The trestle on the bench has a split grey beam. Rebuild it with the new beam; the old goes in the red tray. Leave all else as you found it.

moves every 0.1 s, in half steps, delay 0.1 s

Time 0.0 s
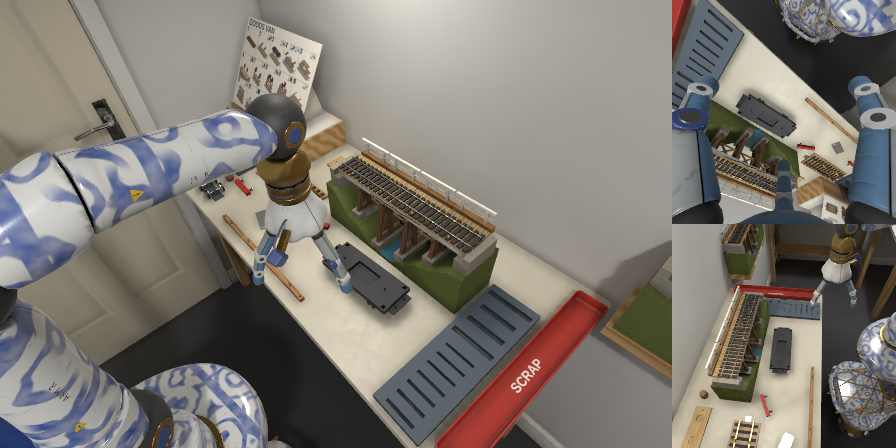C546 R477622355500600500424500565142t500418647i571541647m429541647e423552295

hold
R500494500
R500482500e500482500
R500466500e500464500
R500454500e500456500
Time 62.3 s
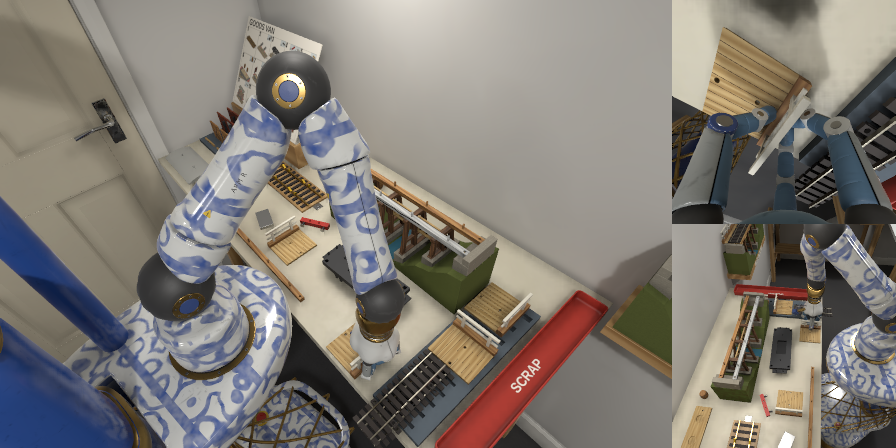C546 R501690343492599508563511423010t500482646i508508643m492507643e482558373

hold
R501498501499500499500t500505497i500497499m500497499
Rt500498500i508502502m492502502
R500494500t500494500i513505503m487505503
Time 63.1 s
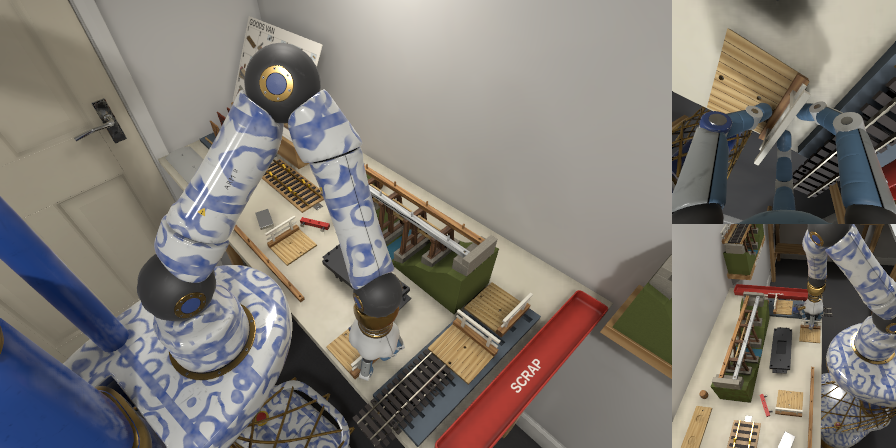C546 R501684343495600506563507422034t500475647i522513647m478513647e473552374

R504424518494490494500
R509436535499480499500
R515448550499470501500e443484516
R518456558499464501500
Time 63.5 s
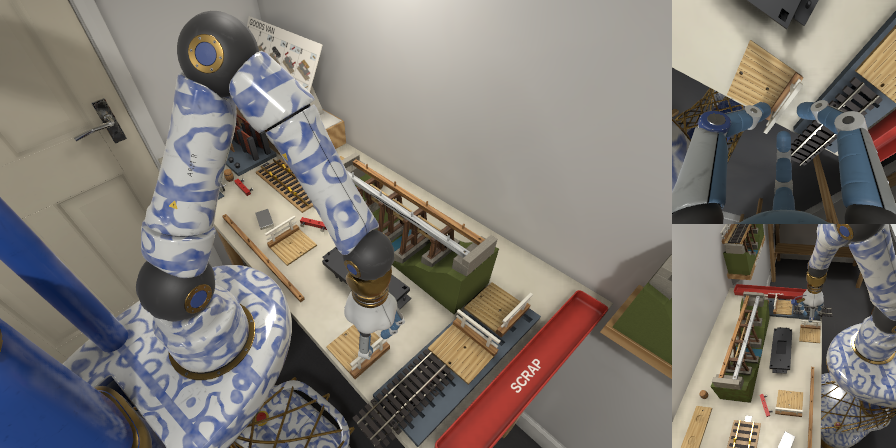C546 R502670347498600502569503428035t500475647i522512647m478512647e460544374

R520460564499462501500
R520464564501462501500
R518468564501462501500
R518470564501462501500
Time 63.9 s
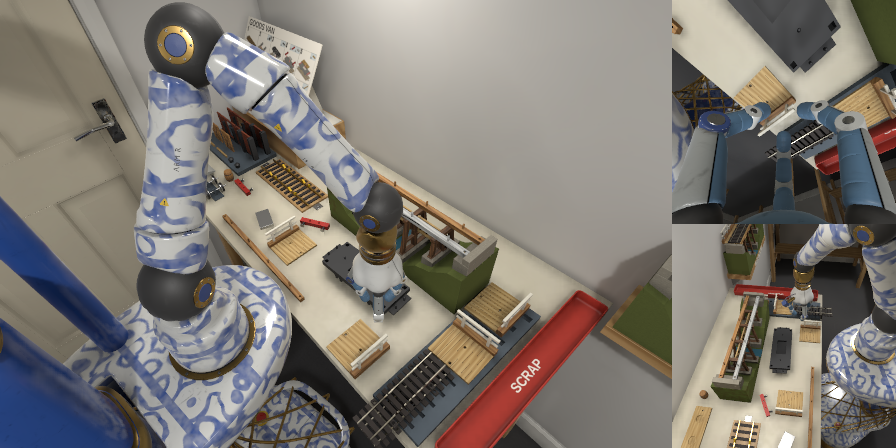C546 R507660362497600501588503453035t500474647i522512646m478512646e450542377

R519472565500462500500
R519474562500462500500
R519476562501462501500
R519476562503462500500
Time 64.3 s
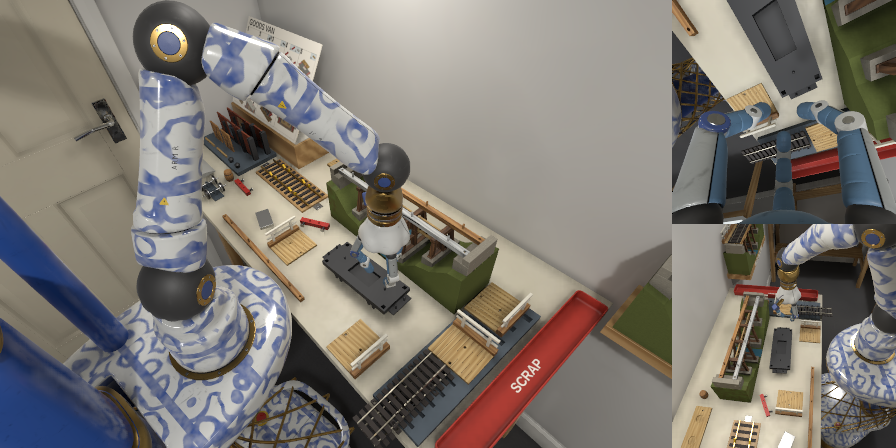C546 R510654377496600500598504481035t500474647i522512646m478512646e448543379

R519476562501462499500
R519476562500462500500
R518476564501462501500e503512520
R518478564501464501500e504512521
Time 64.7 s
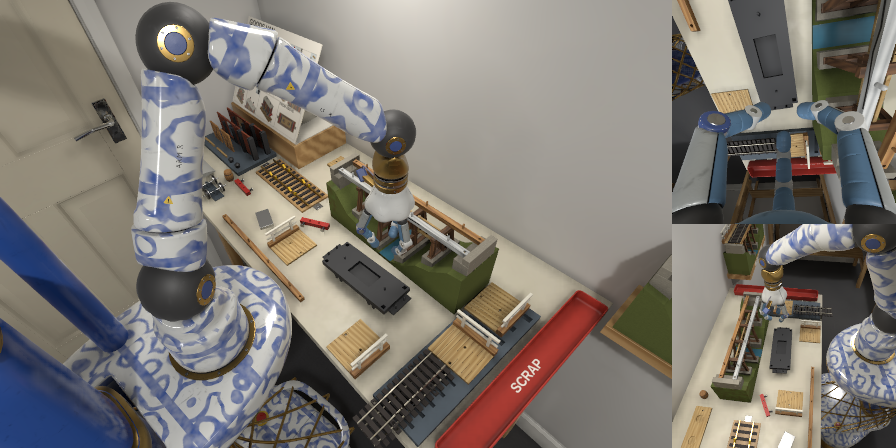C546 R515649391496600499599504510035t500474647i522512646m478512646e448544382

R518478561501464499500e507510518
R519480560501462499500
R519482562500462500500
R519484562500462500500
